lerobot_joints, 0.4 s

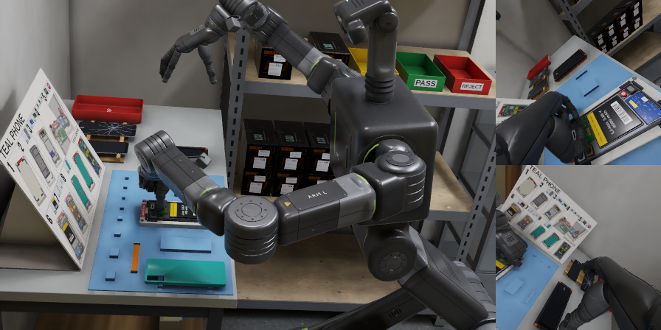R joints 120 57 -73 118 -96 97 -120, 451 -225 253, 0 0 -100, 100 0 0, 96, tips 15 -12 123, 21 106 124, 4 106 125, -13 107 122, -28 104 102. L joints 90 24 -82 85 103 -63 -37, 510 -16 20, 0 0 -100, 3 100 0, 8, tips 18 -30 107, 18 -62 108, 6 -44 65, -10 -41 58, -22 -40 53. Torso joints 194. Base. Camera 548 1324 886, -15 -86 -48, -99 11 11
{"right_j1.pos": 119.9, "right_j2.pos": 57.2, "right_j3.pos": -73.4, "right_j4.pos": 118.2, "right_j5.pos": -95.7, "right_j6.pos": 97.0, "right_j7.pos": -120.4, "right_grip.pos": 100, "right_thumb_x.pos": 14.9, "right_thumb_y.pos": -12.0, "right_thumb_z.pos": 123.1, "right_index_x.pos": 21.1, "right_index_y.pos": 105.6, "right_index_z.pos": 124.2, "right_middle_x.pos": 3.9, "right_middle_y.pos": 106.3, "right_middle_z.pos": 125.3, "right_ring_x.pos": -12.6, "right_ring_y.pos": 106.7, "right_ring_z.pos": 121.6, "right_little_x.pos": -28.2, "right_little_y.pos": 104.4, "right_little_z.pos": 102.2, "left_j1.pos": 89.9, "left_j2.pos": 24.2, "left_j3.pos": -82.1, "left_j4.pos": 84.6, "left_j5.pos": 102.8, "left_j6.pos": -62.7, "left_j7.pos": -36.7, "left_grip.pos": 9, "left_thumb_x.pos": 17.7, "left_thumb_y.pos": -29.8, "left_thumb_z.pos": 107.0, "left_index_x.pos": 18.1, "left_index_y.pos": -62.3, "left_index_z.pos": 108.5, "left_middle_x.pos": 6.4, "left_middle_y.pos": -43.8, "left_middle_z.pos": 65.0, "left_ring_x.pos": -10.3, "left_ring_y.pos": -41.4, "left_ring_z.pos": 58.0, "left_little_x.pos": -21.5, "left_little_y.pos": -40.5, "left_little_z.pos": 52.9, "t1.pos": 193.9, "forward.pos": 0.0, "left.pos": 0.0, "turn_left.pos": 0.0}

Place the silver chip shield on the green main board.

{"right_j1.pos": 119.9, "right_j2.pos": 57.1, "right_j3.pos": -73.4, "right_j4.pos": 118.2, "right_j5.pos": -95.7, "right_j6.pos": 97.0, "right_j7.pos": -120.4, "right_grip.pos": 100, "right_thumb_x.pos": 14.9, "right_thumb_y.pos": -12.0, "right_thumb_z.pos": 123.1, "right_index_x.pos": 21.1, "right_index_y.pos": 105.6, "right_index_z.pos": 124.3, "right_middle_x.pos": 3.9, "right_middle_y.pos": 106.3, "right_middle_z.pos": 125.3, "right_ring_x.pos": -12.6, "right_ring_y.pos": 106.7, "right_ring_z.pos": 121.6, "right_little_x.pos": -28.2, "right_little_y.pos": 104.3, "right_little_z.pos": 102.2, "left_j1.pos": 89.5, "left_j2.pos": 24.1, "left_j3.pos": -82.3, "left_j4.pos": 84.6, "left_j5.pos": 102.4, "left_j6.pos": -62.3, "left_j7.pos": -36.8, "left_grip.pos": 0, "left_thumb_x.pos": 17.6, "left_thumb_y.pos": -32.5, "left_thumb_z.pos": 105.4, "left_index_x.pos": 18.7, "left_index_y.pos": -57.9, "left_index_z.pos": 106.7, "left_middle_x.pos": 6.4, "left_middle_y.pos": -43.8, "left_middle_z.pos": 64.9, "left_ring_x.pos": -10.6, "left_ring_y.pos": -41.7, "left_ring_z.pos": 57.7, "left_little_x.pos": -21.1, "left_little_y.pos": -40.4, "left_little_z.pos": 52.9, "t1.pos": 193.9, "forward.pos": -0.1, "left.pos": 0.0, "turn_left.pos": 0.0}
